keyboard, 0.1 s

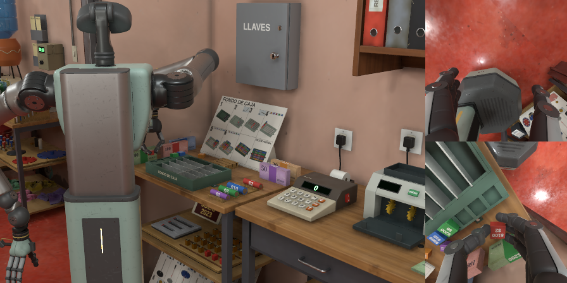R -271 635 2178, -2 100 -1, -98 -2 -17, 22, tips 0 -18 143, 23 9 143, 0 23 147, -23 20 146. L -727 1010 1778, 0 100 0, 23 0 97, 126, tips 0 76 145, 23 -74 147, 0 -74 147, -23 -74 147. Base. Camera 1518, 0 26 96, 100 0 0

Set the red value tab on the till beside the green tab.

R> d13 r2 s2 e10 x15
